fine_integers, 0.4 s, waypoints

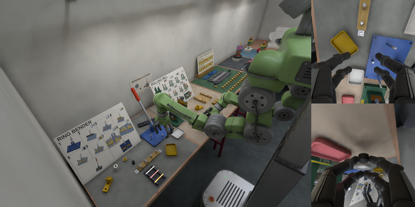R 370 23 56, 35 61 -71, -85 52 3, 19, tips 18 -16 147, 18 19 146, -18 7 143, -18 -6 143. L 480 301 110, 0 0 -100, 99 13 0, 54, tips 19 34 147, 18 -35 146, -18 -34 146, -18 34 147. Base. Camera -21 799 841, 61 -55 -58, -71 -71 -7
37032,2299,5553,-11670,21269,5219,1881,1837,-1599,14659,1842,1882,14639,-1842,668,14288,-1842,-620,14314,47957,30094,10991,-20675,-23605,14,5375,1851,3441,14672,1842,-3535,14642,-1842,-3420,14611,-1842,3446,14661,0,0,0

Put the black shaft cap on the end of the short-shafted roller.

39211,796,8657,-8781,23321,6865,406,1840,-752,14424,1842,781,14339,-1842,699,14275,-1842,-630,14295,47955,30100,10994,-20677,-23608,2,5394,1850,3430,14672,1842,-3590,14643,-1842,-3446,14614,-1842,3463,14666,3,-1,-1
